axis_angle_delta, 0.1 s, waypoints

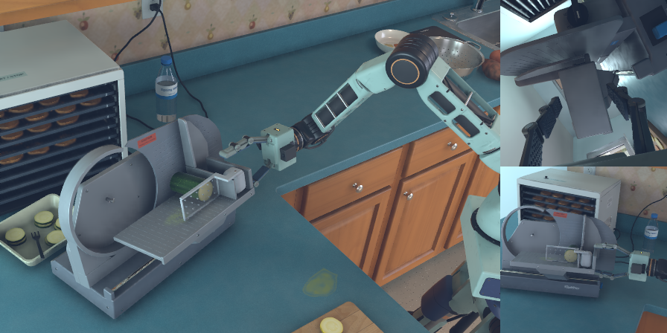R 676 28 174, 63 77 -5, -21 10 -97, 88. Camera 511 1172 1069, 8 -79 -60, -98 -16 8

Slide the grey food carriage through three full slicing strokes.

position: 1.0 1.3 -0.2; rotation: -0.36 -0.04 -0.93 0.2
